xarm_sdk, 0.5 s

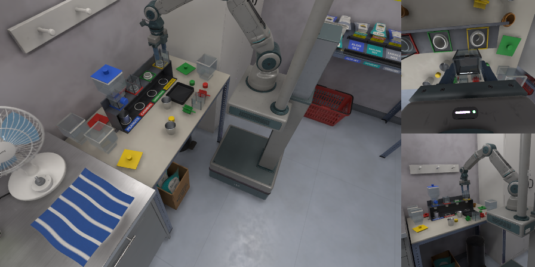R 597 131 235, -1 0 -100, -3 -100 0, 57. Base. Camera -49 995 940, 26 -54 -80, -90 -43 0
arm.set_servo_cartesian([597.1, 131.0, 235.3, 180.0, 0.5, -1.5])
arm.set_gripper_position(442)
base.move(0.0, 0.0, 0.0)

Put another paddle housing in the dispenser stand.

arm.set_servo_cartesian([639.7, 95.8, 215.2, 179.7, -0.1, -2.2])
arm.set_gripper_position(397)
